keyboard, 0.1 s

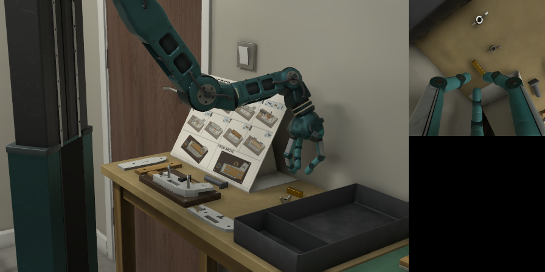R 270 525 1535, -8 100 3, -89 -9 44, 28, tips 0 -22 152, 19 11 152, -19 11 152. Base. Camera 607, 0 27 96, 100 -1 0

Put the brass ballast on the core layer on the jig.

> f6 w1 q2
